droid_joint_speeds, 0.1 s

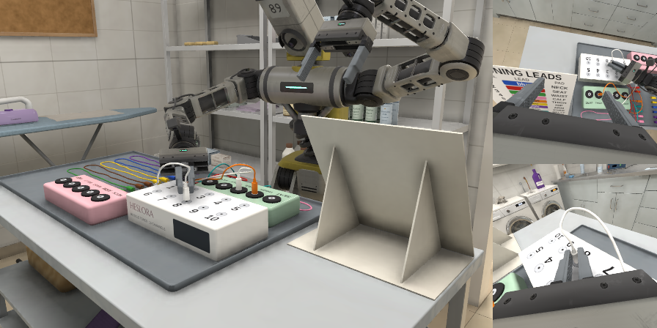R joints 74 20 -82 70 -118 19 13, 665 39 106, 66 66 -36, 71 -71 0, 12. L joints 123 62 -87 99 -85 84 25, 502 282 340, 60 -16 -79, -26 -97 0, 110. Torso joints 374. Base. Camera 1294 659 388, -78 -57 -26, -58 81 -2

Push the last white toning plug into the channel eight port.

[-0.13, -0.02, 0.08, 0.00, -0.36, 0.07, 0.26, 1.00, 0.00, -0.01, 0.00, -0.01, 0.00, 0.00, 0.00, 0.00, -0.002, 0.000, 0.000, 0.00]
